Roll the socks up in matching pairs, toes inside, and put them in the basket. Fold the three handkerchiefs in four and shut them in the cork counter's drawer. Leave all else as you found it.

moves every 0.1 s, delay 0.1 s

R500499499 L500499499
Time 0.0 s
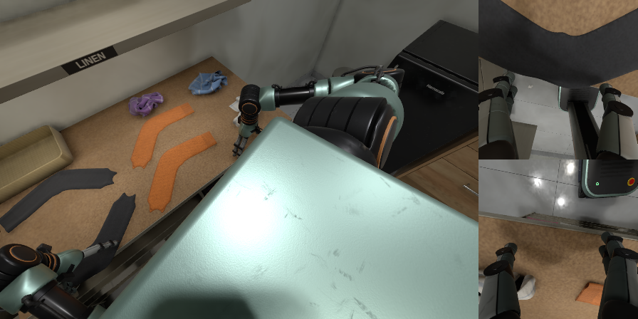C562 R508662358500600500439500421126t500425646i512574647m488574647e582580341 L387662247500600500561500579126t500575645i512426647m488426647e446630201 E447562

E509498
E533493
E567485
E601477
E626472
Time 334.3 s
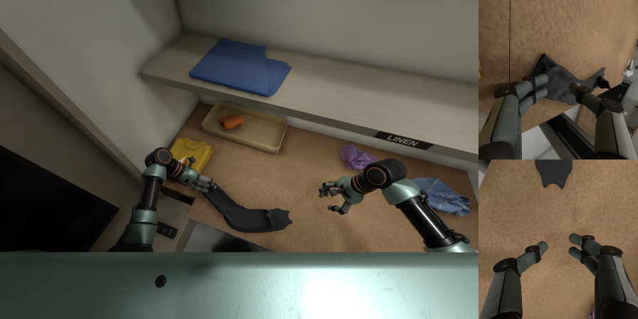C558 R581664309479598502472492596032t500475645i512524647m488524646e616607231 L467677328563577490576436488032t500525645i512476646m488476646e430630254 E500558

R502500498501496496500 L489489494501495505500
R503500498501496497500 L489489493501495505500
R503500498501496497500 L490489493501496505500
R503500497501496496500 L490489493500496506500
R503500497501496496500 L490489493500495506500
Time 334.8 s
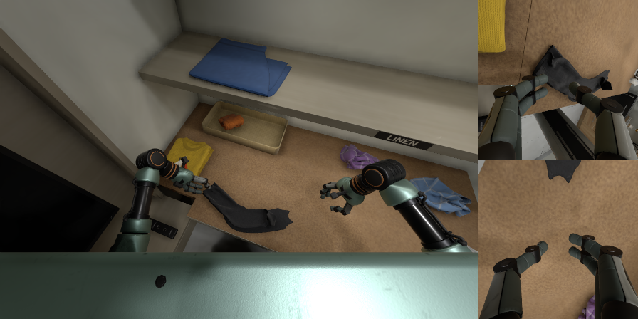C558 R583665308485599503465492593032t500475645i512524647m488524646e615607230 L462672325557582495582443494032t500525645i512476646m488476646e427631249 E500558

R503500498501496496500 L490489493500495505500
R502500498501497496500 L490490493501496505500
R501499498501498498500
L498498498500499501500
hold
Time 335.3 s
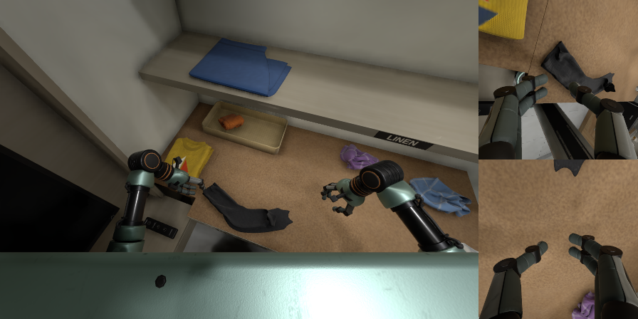C558 R584665308490599504460493591032t500475645i512524647m488524646e614608230 L457668323550587500587450499032t500525645i512476646m488476646e425631245 E500558

hold
L499499499
B500499495
B499498486
B498496475
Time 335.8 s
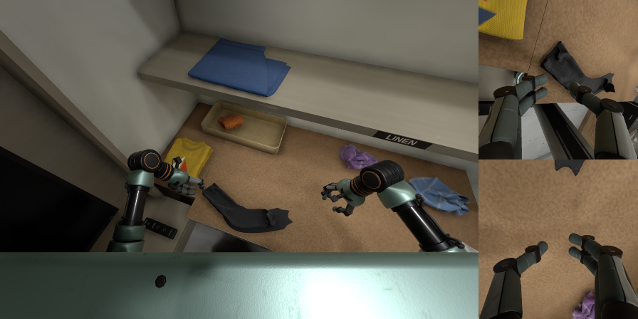C558 R584665307490599503460493591032t500475645i512524647m488524646e614608229 L458668323550587499587450499032t500525645i512476646m488476646e425631245 E500558

B498494466
B497492456
B496491447
B496490440
B496489433
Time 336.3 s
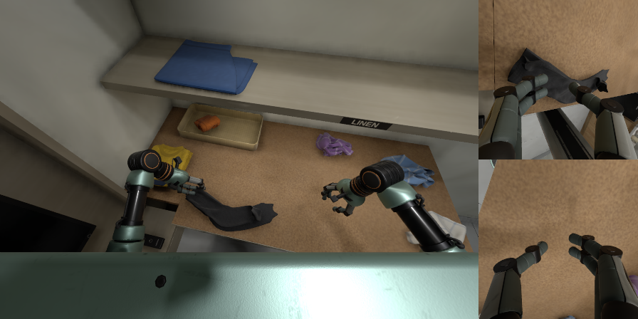C558 R584665307490599503460493591032t500475645i512524647m488524646e613608232 L457668323550587499587450499032t500525645i512476646m488476646e424631243 E500558

B495488426
B494488422
B494487418
B494486416
B494486418
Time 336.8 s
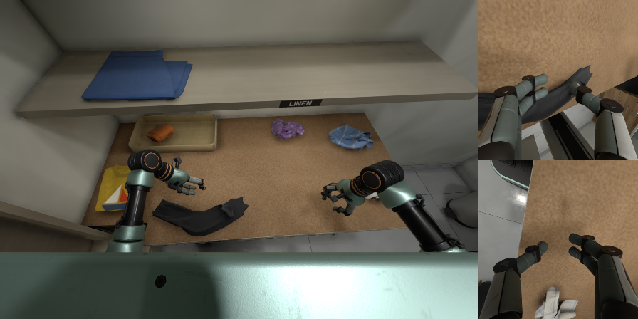C558 R584665307490599503460493591032t500475645i512524647m488524646e613608233 L457668323550587499587450499032t500525645i512476646m488476646e423631243 E500558

B494487419
B494487420
B495488423
B495489428
B495489432
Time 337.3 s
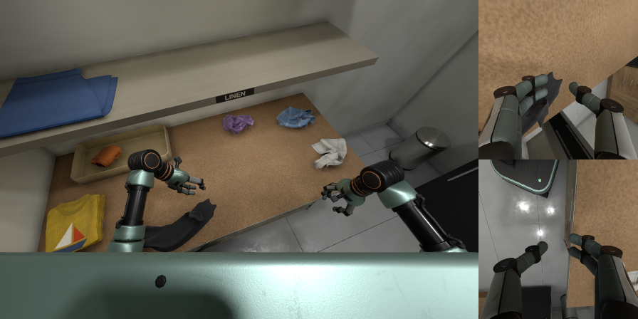C558 R584665307490599504460493591032t500475645i512524647m488524646e613608233 L457668323550587499587450499032t500525645i512476646m488476646e423631243 E500558

B496490440
B497491449
B497493458
B498495467
B498497477
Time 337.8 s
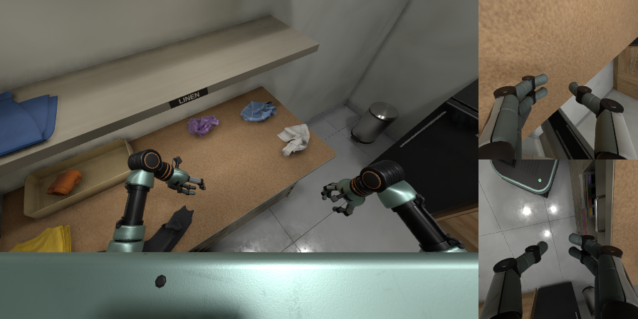C558 R584665307490599504460493591032t500475645i512524647m488524646e613608231 L457668323550587499587450499032t500525645i512476646m488476646e424631244 E500558

B499498488
hold
hold
hold
R499497499 L499497499
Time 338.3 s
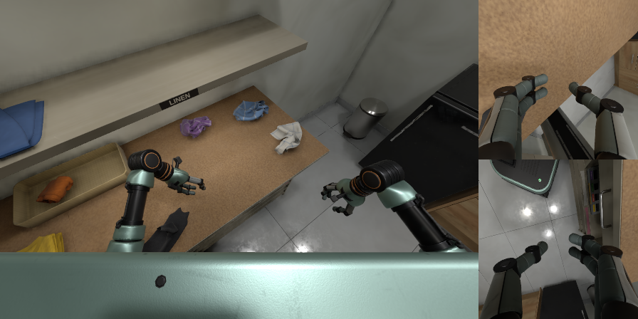C558 R584665308490599504460493591032t500475645i512524647m488524646e614608230 L457668323550587499587450499032t500525645i512476646m488476646e425631245 E500558

R500491499e500492500 L500491499e500492500
R500482498e500483500 L500483499e501483500
R500475499e501476500 L500475499e500478501
R499471499e504473502 L499471499e499477501
R500473499e503475501 L499473499e499478501
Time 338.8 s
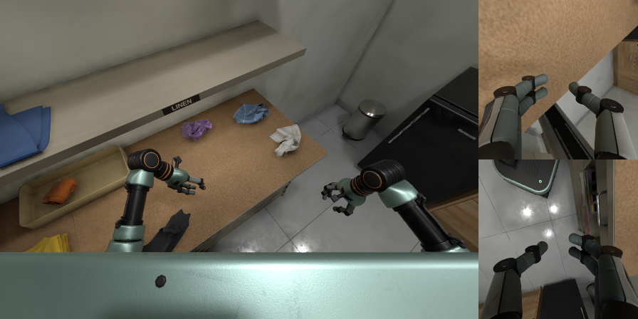C558 R584663308490599504460493591032t500475645i512524647m488524646e615607230 L457667323550587499587450500032t500525645i512476646m488476646e424631245 E500558

R500478499e500479500 L499478499e500479501
R499480499e498480500 L500480499e501479500
R499481499e498482499 L500481499e501479500
R500484499e495484498 L500485499e502479499
L499492499
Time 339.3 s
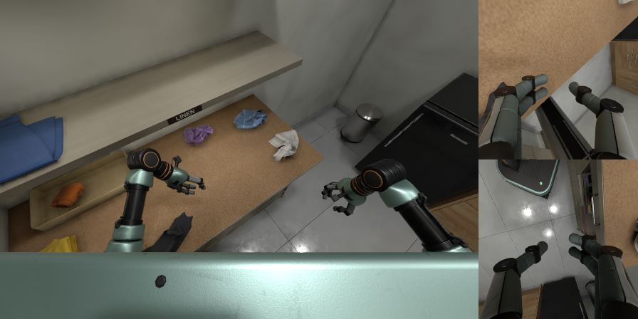C558 R584664307490599504460493591032t500475645i512524647m488524646e615608230 L457667323550587499587450499032t500525645i512476646m488476646e424632245 E500558

hold
hold
hold
hold
E502500
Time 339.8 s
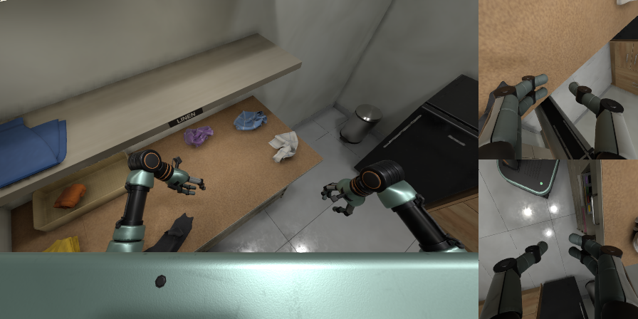C558 R584665307490599503460493591032t500475645i512524647m488524646e614608229 L457668323550587499587450499032t500525645i512476646m488476646e425631245 E500558

E518502
E547505
E581508
E608511
E619512
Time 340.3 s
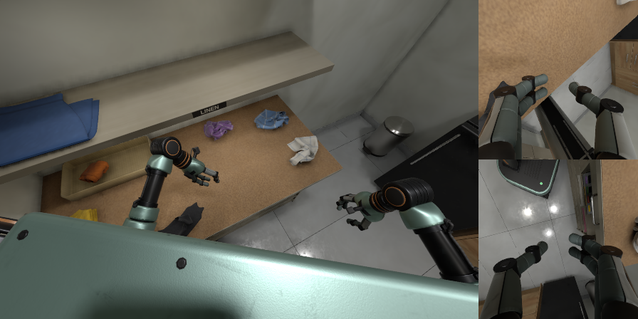C559 R600665282491599506485493599032t500475645i512524647m488524646e608608199 L482668331548587486583450476032t500525645i512476646m488476646e430630264 E515560

E611511
E585508
hold
hold
hold
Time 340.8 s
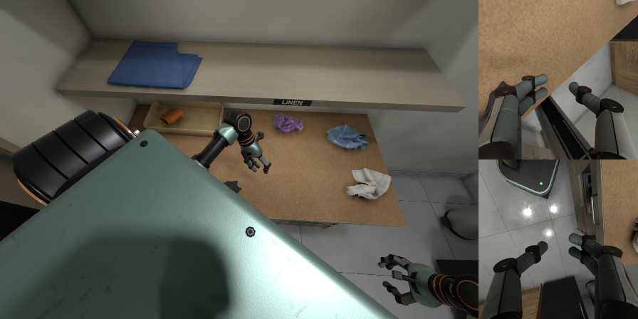C562 R610664238494599509526493596032t500475645i512524647m488524646e584607159 L521667330538587468567450445032t500525645i512476646m488476646e447630290 E539562

hold
hold
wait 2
L494504499501494503500
L488508498501487507500
L485511497501484509500
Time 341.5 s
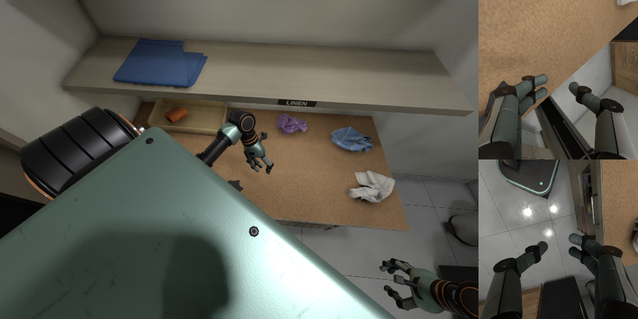C562 R610664237495599509528493596032t500475645i512524647m488524646e583607158 L522668330537587469569451446032t500525645i512476646m488476646e447630290 E540562

L485511497502484509500
L486511497502484509500
L486511497502484509500
R499499500 L486511498502484508500
L485511498502485508500
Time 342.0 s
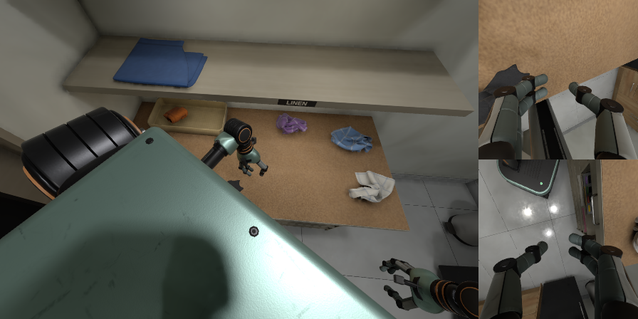C562 R610664237495599509528493596032t500475645i512524647m488524646e583607158 L515674329530594482588466468032t500525645i512476646m488476646e444630282 E540562

L486511498501485509500
L486511498501484509500
L486511498502484509500
L486511497502485509500
L486511498502485509500
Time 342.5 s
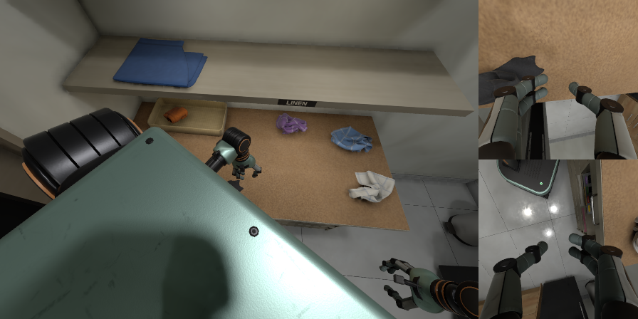C562 R610664237495599509528493596032t500475645i512524647m488524646e583607158 L507681329518598491598481494032t500525645i512476646m488476646e444630274 E540562

L486511498502485508500
L486512498502484509500
L486512498501484509500
L486511498501484509500
L487510498502485508500
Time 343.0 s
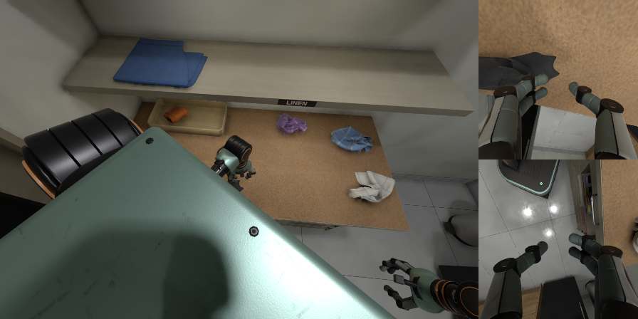C562 R610664237495599509528493596032t500475645i512524647m488524646e583607158 L500687328504600497598496522032t500525645i512476646m488476646e446630269 E540562

L492506499501491505500
hold
L498499500
hold
L499501499m500499500
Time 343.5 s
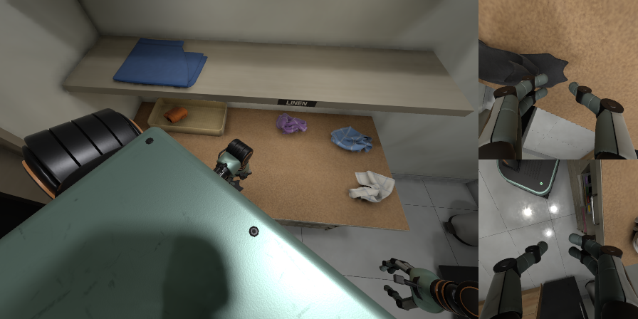C562 R610664237495599509528493596032t500475645i512524647m488524646e583607158 L497690328497600499594504535032t500525645i512476646m488476646e447630268 E540562

L498505499t500497500i500502500m500502500
L497510499t500499500i500501500
L497513499500499500500t500497500i500503500
L498514499t500501500i500500501
L498514499i500499500
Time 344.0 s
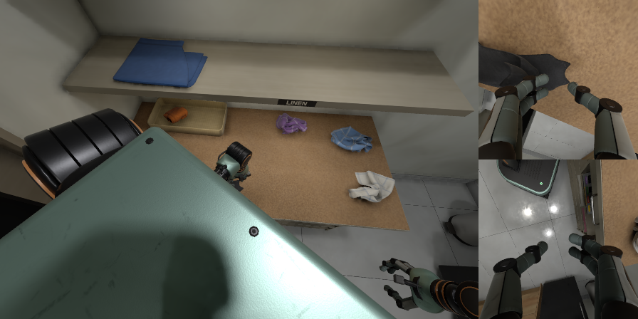C562 R610664237495599509528493596032t500475645i512524647m488524646e583607158 L496695327496600498593504536028t500523645i512478647m488477646e447630268 E540562

L497513499i500499500
L497513500501499500500m500500501
L497512499
L497509498
L496505498
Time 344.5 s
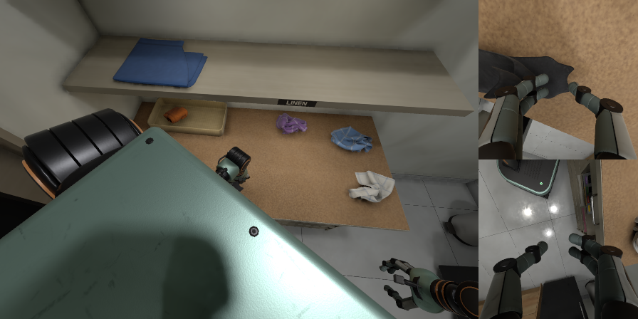C562 R610664237495599509528493596032t500475645i512524647m488524646e583607158 L495701327496600499593504537030t500525645i512477647m488477647e447630268 E540562

L495504498
L495503498
L495503498
L495503499
L495503499
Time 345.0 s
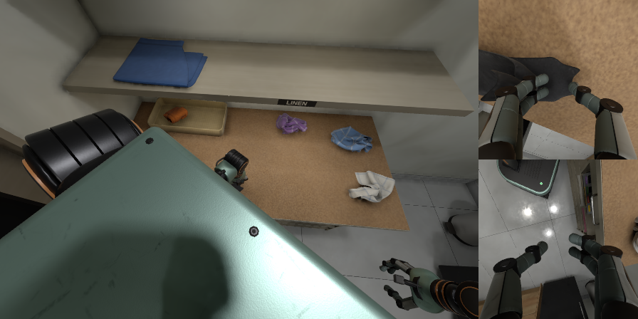C562 R610664237495599509528493596032t500475645i512524647m488524646e583607158 L493704326496600499593504537030t500525645i512477647m488477647e445630267 E540562

L495503498
L497503499
L498502499
L499501500
L499501500
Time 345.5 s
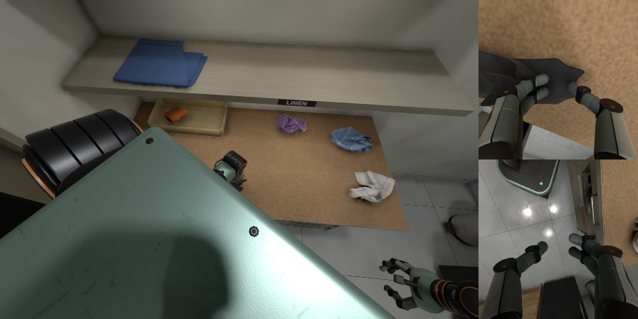C562 R610664237495599509528493596032t500475645i512524647m488524646e583607158 L492705326496600499593504537030t500525645i512477647m488477647e444629267 E540562

L499502500
L499502500
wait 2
Lt500500501
Lt500496501i500505500m500506500
Lt500496500
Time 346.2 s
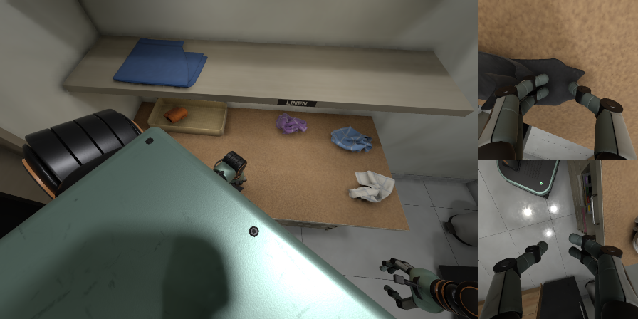C562 R610664237495599509528493596032t500475645i512524647m488524646e583607158 L492706326496600499593504537030t500524645i512477647m488477647e444630267 E540562

Lt500495500i500505500m500506500
Lt500494500i500505500m500506500
Li500505500m500506500
Lt500494500i500505500m500507499
Lt500494500i500505500m500507499
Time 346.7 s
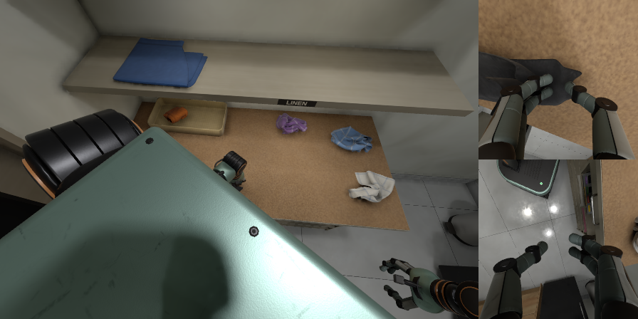C562 R610664237495599509528493596032t500475645i512524647m488524646e583607158 L492706326496600499593504537015t500518646i512485647m488485647e444630267 E540562

Lt500494500i500505500m500507500
Lt500494500i500505500m500506500
Lt500494500i500506500m500506500
Lt500494499i500506499m500507499
Lt500494499i500506499m500507499
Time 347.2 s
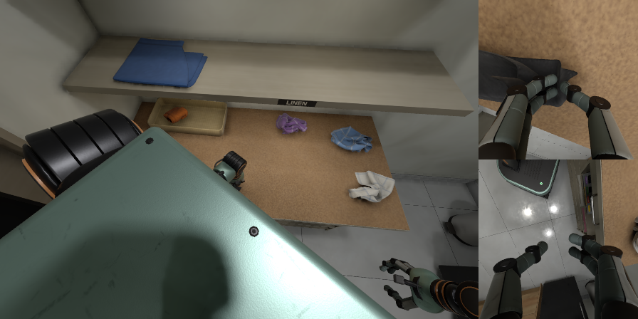C562 R610664237495599509528493596032t500475645i512524647m488524646e583607158 L492706326496600499593504537002t500510646i512491647m488492647e444630267 E540562

Lt500494500i500506500m500507499
Lt500498499m500502499
Lt500497498i500504499m500504498
Lt500488495i500509496m500511496
Lt500479490i500515492m500518492
